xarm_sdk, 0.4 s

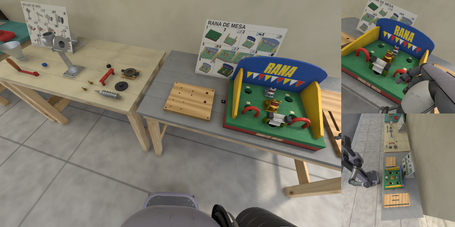R 288 -506 146, 13 46 -88, 96 -29 -1, 33, tips 13 8 104, 13 71 105, 6 36 63, -8 34 55. Base. Camera 121 0 527, 58 2 -82, 3 -100 0
arm.set_servo_cartesian([287.8, -506.3, 146.0, -179.6, -28.4, 73.2])
arm.set_gripper_position(349)
arm.move_thumb(12.9, 7.8, 104.2)
arm.move_index(12.7, 70.7, 105.3)
arm.move_middle(5.6, 36.4, 62.5)
arm.move_ring(-8.3, 34.1, 55.1)
base.move(0.0, 0.0, 0.0)

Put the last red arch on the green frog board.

arm.set_servo_cartesian([261.4, -522.2, 152.4, -179.3, -28.4, 73.2])
arm.set_gripper_position(355)
arm.move_thumb(13.0, 7.9, 104.2)
arm.move_index(13.0, 70.7, 105.2)
arm.move_middle(5.6, 37.3, 61.8)
arm.move_ring(-8.8, 33.8, 54.8)
